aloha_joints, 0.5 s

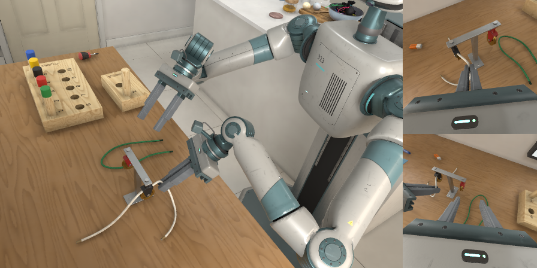R joints 57 23 -39 120 -140 99 34, 681 -69 160, 65 32 -69, 44 -90 1, 60. L joints 60 31 -61 120 -149 93 60, 687 105 71, 70 -11 -71, -15 -99 0, 5. Torso joints 646. Base. Camera 861 655 781, -33 -67 -66, -93 35 10
[1.052, 0.538, -1.059, 2.087, -2.601, 1.620, 1.048, 0.04, 0.993, 0.393, -0.685, 2.088, -2.438, 1.724, 0.588, 0.47, 0.646, 0.000, 0.000, 0.000]

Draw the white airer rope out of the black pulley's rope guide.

[1.024, 0.632, -1.040, 2.194, -2.523, 1.544, 0.969, 0.00, 0.993, 0.393, -0.685, 2.089, -2.439, 1.725, 0.589, 0.47, 0.646, 0.000, 0.000, 0.000]
